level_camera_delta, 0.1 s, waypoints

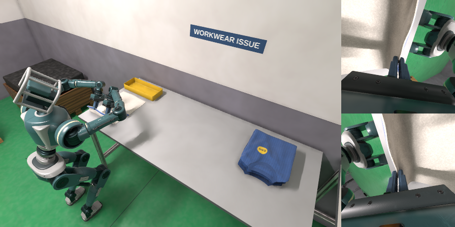R -513 1047 1185, -32 83 -46, 48 56 68, 5. L -636 1051 1273, -31 84 -44, -48 -54 -69, 5. Base. Camera 1923, 0 66 75, 100 0 0

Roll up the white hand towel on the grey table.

R513511518485500511501 L513511519485500511501 B501500500
